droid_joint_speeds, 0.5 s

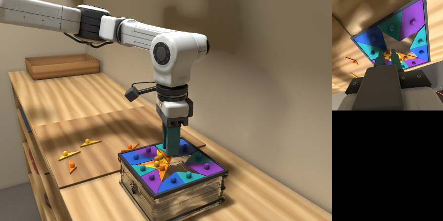R joints -17 78 94 90 -78 -86 -57, 751 -253 112, 0 0 -100, -29 -96 0, 22. Torso joints 442. Base. Camera 422 -757 440, 49 79 -37, 85 -52 2

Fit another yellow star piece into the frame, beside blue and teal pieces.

[-0.50, 0.03, 0.08, 0.69, 0.02, -0.05, -0.22, 0.77, 0.000, 0.000, 0.000, 0.000]
